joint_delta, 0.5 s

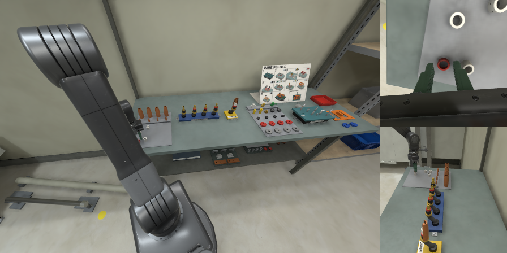R joints -9 34 101 0 45 11, 485 -2 29, 0 0 -100, -4 -100 0, 33. Torso joints 431. Base. Camera -98 -40 620, 62 -35 -70, -49 -87 0

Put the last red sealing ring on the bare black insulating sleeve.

R500518505500478500467 B500500500
